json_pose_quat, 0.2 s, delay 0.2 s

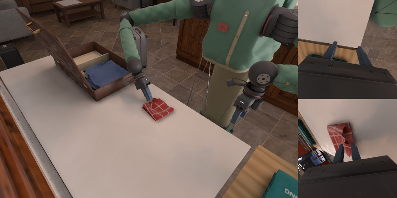R 598 -160 38, 7 69 -72, -6 -72 -69, 22. L 530 293 189, 10 -1 -99, -99 10 -10, 61. Base. Camera 1146 394 736, -52 -53 -67, -72 69 1
{"right": {"position": [0.598, -0.160, 0.038], "rotation": [0.371, -0.927, 0.042, -0.021], "gripper": 0.022}, "left": {"position": [0.530, 0.293, 0.189], "rotation": [0.037, -0.671, 0.739, -0.037], "gripper": 0.061}, "base": [0.000, 0.000, 0.000]}

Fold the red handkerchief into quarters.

{"right": {"position": [0.597, -0.186, 0.041], "rotation": [0.361, -0.932, 0.042, -0.020], "gripper": 0.027}}
